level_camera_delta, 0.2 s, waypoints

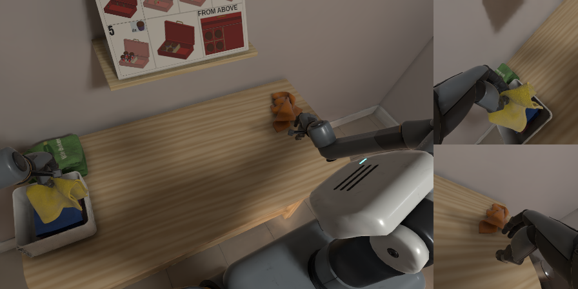R 415 876 717, 2 98 19, 15 -19 97, 40, tips 17 18 124, 26 75 125, 6 75 125, -15 75 121. L -373 733 369, 3 99 -13, 22 -13 -97, 0, tips 12 -44 121, 25 -58 124, 6 -62 125, -13 -55 122. Base. Camera 1757, 8 81 58, 100 -10 0

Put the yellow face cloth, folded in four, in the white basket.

R500500500500500500499t500500500i500500500m500500500r500500500 L480503492498491500500t509472485i498520491m500512494r500500500 B500500500
